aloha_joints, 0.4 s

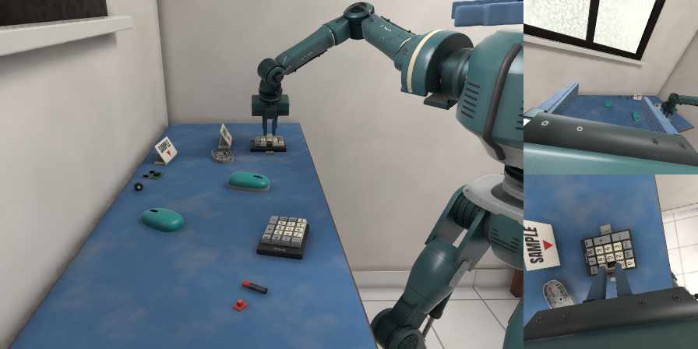R joints 25 112 -52 101 -94 72 119, 247 -643 69, -17 -32 -93, -88 48 0, 16. L joints 61 38 -14 130 -108 68 23, 428 96 431, 62 -78 -7, -78 -62 3, 110. Torso joints 356. Base. Camera 907 432 444, -47 -80 -38, -86 51 0
[1.063, 0.662, -0.249, 2.272, -1.882, 1.182, 0.393, 1.00, 0.438, 1.960, -0.900, 1.758, -1.633, 1.261, 2.080, 0.14, 0.356, 0.000, 0.000, 0.000]

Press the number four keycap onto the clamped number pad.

[1.063, 0.662, -0.249, 2.272, -1.882, 1.183, 0.393, 1.00, 0.430, 1.949, -0.919, 1.744, -1.638, 1.242, 2.093, 0.13, 0.356, 0.000, 0.000, 0.000]
